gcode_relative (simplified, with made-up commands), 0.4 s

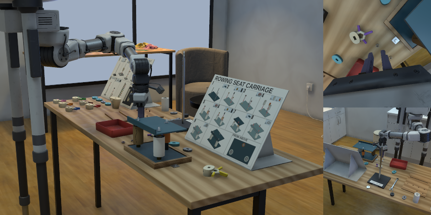R 524 -216 87, 0 0 -100, -60 -80 0, 22. Base. Camera -299 -1731 539, 51 83 -23, 85 -52 0

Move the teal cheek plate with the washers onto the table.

G91 G1 X-19.4 Y-34.7 Z68.0 A0.0 B0.1 C-9.1 S22.2
